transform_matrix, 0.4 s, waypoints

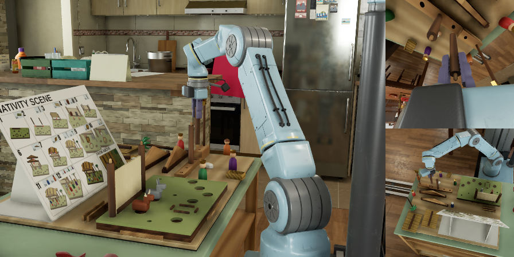R 415 -469 179, 0 -1 -100, 71 -71 0, 16. Base. Camera 4 922 446, 29 -93 -21, -96 -30 0
matrix: 0.709 0.706 -0.004 0.415 0.706 -0.709 -0.009 -0.469 -0.009 0.003 -1.000 0.179; gripper: 0.016
base: 0.000 0.000 0.000

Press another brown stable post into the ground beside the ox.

matrix: 0.708 0.706 -0.006 0.365 0.706 -0.708 -0.002 -0.414 -0.006 -0.002 -1.000 0.231; gripper: 0.000
